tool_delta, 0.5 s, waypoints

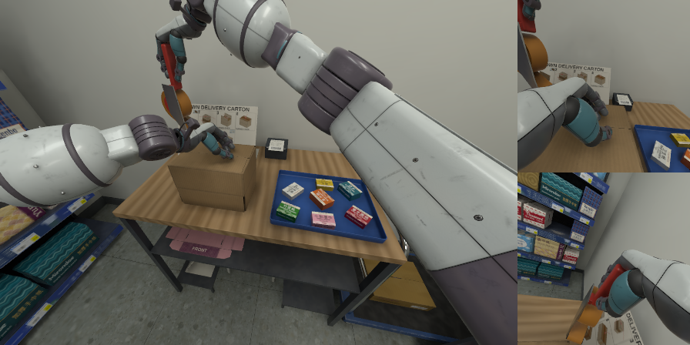R -291 97 673, -24 97 2, -84 -22 50, 16, tips 22 39 153, 30 76 154, 5 76 154. L -106 316 529, 62 75 23, 11 20 -97, 24, tips 23 -36 152, 30 -82 155, 6 -80 153. Base. Camera 532, 0 61 79, 100 0 0

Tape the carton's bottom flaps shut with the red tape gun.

R572508550509505473485t500526490i499487495m501488495 L496501504500500499502t499502500i500500500m500499501 B500500500
